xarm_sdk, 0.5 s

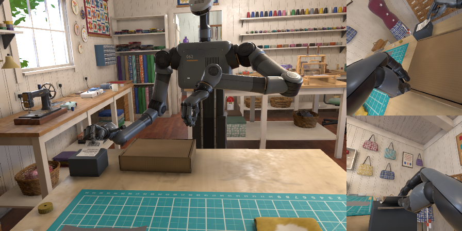R 580 -407 97, 88 31 -37, 47 -40 79, 0, tips 17 39 123, 24 50 124, 6 45 63, -14 43 57. L 496 3 174, 10 0 -99, -75 65 -8, 3, tips 17 -37 124, 24 -56 125, 6 -57 125, -13 -57 121. Base. Camera 1529 218 470, -93 -26 -24, -26 97 -4
right.set_servo_cartesian([579.9, -407.0, 97.3, 115.4, -29.5, 96.3])
right.set_gripper_position(0)
right.move_thumb(16.5, 39.1, 122.9)
right.move_index(23.8, 50.3, 124.2)
right.move_middle(5.6, 45.0, 63.4)
right.move_ring(-13.6, 42.9, 56.8)
left.set_servo_cartesian([495.8, 2.5, 174.5, -175.5, 3.8, -130.7])
left.set_gripper_position(28)
left.move_thumb(16.5, -36.9, 123.7)
left.move_index(24.3, -56.2, 125.0)
left.move_middle(5.6, -56.9, 124.6)
left.move_ring(-13.5, -57.2, 120.8)
base.move(0.0, 0.0, 0.0)

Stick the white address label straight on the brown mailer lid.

right.set_servo_cartesian([582.4, -406.9, 111.3, 115.3, -29.5, 96.3])
right.move_thumb(17.4, 41.8, 122.0)
right.move_index(23.7, 47.9, 123.0)
right.move_middle(5.6, 43.8, 68.0)
right.move_ring(-13.5, 41.6, 60.4)
left.set_servo_cartesian([495.6, 2.2, 174.5, -175.5, 3.9, -130.7])
left.set_gripper_position(33)
left.move_thumb(16.4, -36.8, 123.6)
left.move_index(24.6, -56.1, 124.5)
left.move_middle(5.6, -56.2, 123.9)
left.move_ring(-13.9, -57.3, 120.8)
